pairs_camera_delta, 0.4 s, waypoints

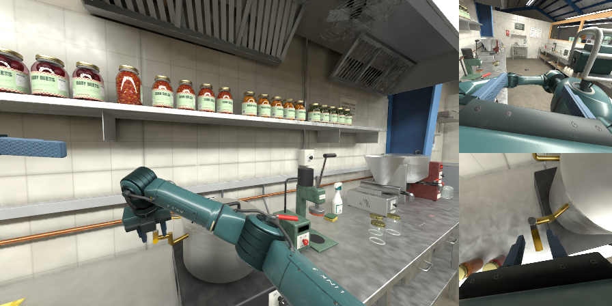R -231 250 470, -8 86 51, 91 -14 38, 44. L -220 5 137, 99 6 10, 9 16 -98, 110. Camera 1483, 0 -100 -5

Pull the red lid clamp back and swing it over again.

R: position x=+49 y=-43 z=-10 rotation rx=-0.7 ry=-3.8 rz=-3.7 | L: position x=+0 y=+0 z=+0
